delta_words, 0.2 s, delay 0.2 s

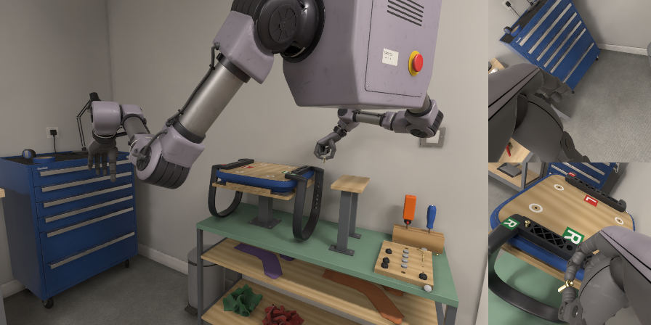R 379 194 1232, -5 98 -21, -86 6 51, 0, tips 15 34 108, 22 55 109, 5 43 69, -12 41 61, -27 38 55. L -437 198 858, 0 100 0, 55 0 -84, 96, tips 15 12 123, 26 -105 124, 5 -106 125, -16 -106 122, -40 -102 103. Base. Camera 1263, 0 17 99, 100 -2 0

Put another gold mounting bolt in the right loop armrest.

R left 23 down 1 away 83 tipaway 9 cw 16 tipright 5t501502499i500498499m500500501r500500501l500500500 L right 0 tipaway 0 B500500500
